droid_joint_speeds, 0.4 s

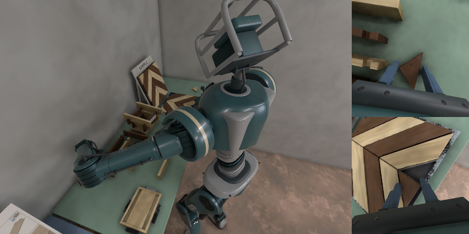R joints 60 66 -95 104 -143 45 80, 484 -341 34, 51 -3 -86, -26 -96 -12, 45. L joints 62 63 -88 71 -79 72 -149, 419 425 20, -18 -24 -95, -48 87 -13, 56. Torso joints 454. Base. Camera -230 500 837, 58 -50 -64, -66 -75 -2

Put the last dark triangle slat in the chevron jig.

[0.00, 0.00, 0.00, 0.00, -0.01, -0.01, 0.00, 0.46, 0.10, -0.09, -0.08, 0.01, -0.21, 0.16, 0.24, 0.49, 0.000, 0.000, 0.000, 0.000]
